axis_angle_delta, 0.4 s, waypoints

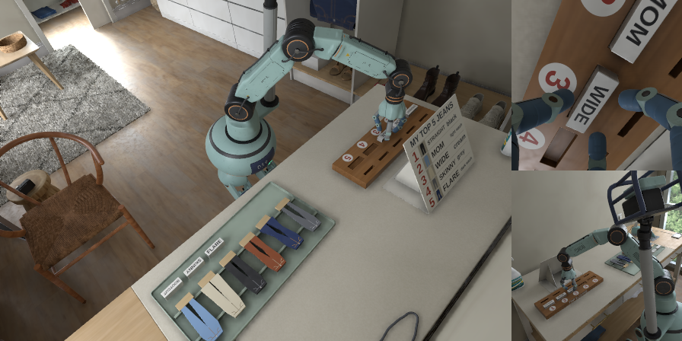R 440 308 59, -1 -2 -100, 100 0 -1, 46, tips 0 -32 147, 27 16 146, -26 16 146. Base. Camera 912 -621 1001, -57 37 -74, 67 73 -15

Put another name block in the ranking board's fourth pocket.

position: 0.0 0.0 1.0; gripper: 4.7; thumb: 0.0 0.0 0.0; index: 0.0 0.0 0.0; middle: 0.0 0.0 0.0
base: 0.0 0.0 0.0
